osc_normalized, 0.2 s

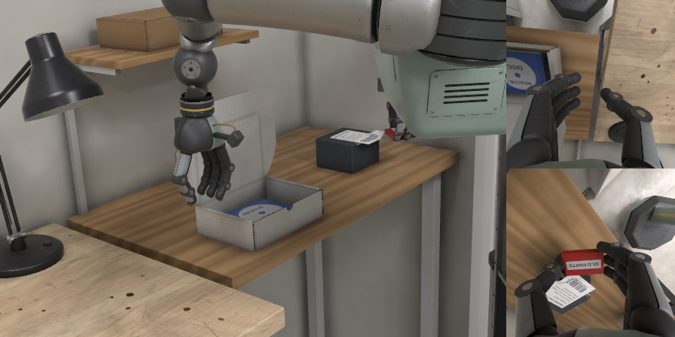R -9 -661 100, 0 0 -100, -22 98 0, 59, tips 0 -50 145, 23 18 146, 0 26 147, -23 26 147. L 433 -193 140, 4 -2 -100, 65 76 1, 30, tips 0 24 145, 23 -23 146, 0 -24 147, -23 -23 147. Base. Camera 300 1106 616, 3 -95 -32, -100 -1 -6

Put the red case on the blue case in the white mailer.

[0.213, 0.209, 0.064, -0.004, 0.004, -0.204, 0.30, 0.000, 0.000, 0.000, 0.000, 0.000, 0.000, 0.000, 0.000, 0.000, 0.000, 0.000, 0.000, -0.002, 0.006, 0.002, 0.000, 0.000, 0.000, 0.52, 0.000, 0.000, 0.000, 0.000, 0.000, 0.000, 0.000, 0.000, 0.000, 0.000, 0.000, 0.000, 0.000, 0.000, 0.000]
